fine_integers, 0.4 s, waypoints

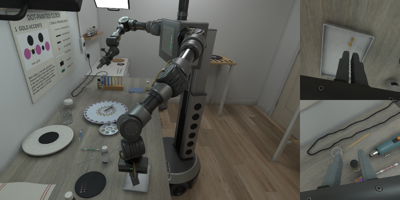R 591 -426 962, 61 -35 -71, -50 -87 0, 30. L 450 630 803, -6 -20 -98, 96 -30 0, 6. Base. Camera 534 1137 1436, -23 -86 -46, -97 23 5
59112,-42607,96222,26410,-7072,10910,3012,44959,62974,80267,24187,17832,-2553,557,0,0,0

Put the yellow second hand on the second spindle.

59104,-42598,96227,26411,-7072,10912,3012,44425,61799,76564,24454,17512,-2593,779,5,0,1
